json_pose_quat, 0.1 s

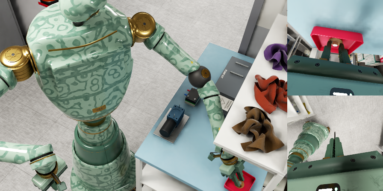R 406 -258 224, 0 0 -100, 50 -86 0, 3. L 613 438 25, 52 23 -82, -38 92 1, 23. Base. Camera 953 -186 1296, -57 28 -77, 43 90 1
{"right": {"position": [0.406, -0.258, 0.224], "rotation": [0.000, 0.965, 0.261, 0.002], "gripper": 0.003}, "left": {"position": [0.613, 0.438, 0.025], "rotation": [0.290, -0.183, 0.937, 0.064], "gripper": 0.023}, "base": [0.000, 0.000, 0.000]}

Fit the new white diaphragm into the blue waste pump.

{"right": {"gripper": 0.000}, "left": {"position": [0.614, 0.438, 0.028], "rotation": [0.290, -0.182, 0.937, 0.064]}}
